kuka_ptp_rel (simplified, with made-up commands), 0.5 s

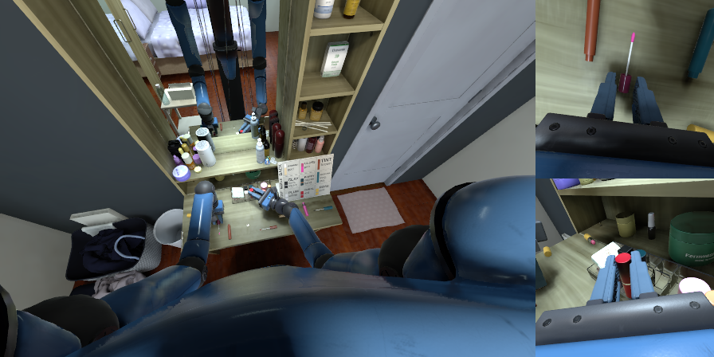R joints -7 0 66 105 -40 64, 539 -16 80, 68 72 -17, 73 -69 0, 19. L joints -5 11 76 2 -102 6, 438 175 25, -26 0 -97, 0 100 0, 25. Torso joints 731. Base. Camera 98 -13 893, 52 -10 -85, -19 -98 0

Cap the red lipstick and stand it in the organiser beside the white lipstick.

R: PTP_REL {A1 0.04, A2 1.32, A3 -3.98, A4 2.96, A5 -0.77, A6 -3.90}
R: GRIP(0.2)
L: PTP_REL {A1 0.02, A2 0.28, A3 -1.81, A4 -0.01, A5 1.51, A6 -0.06}
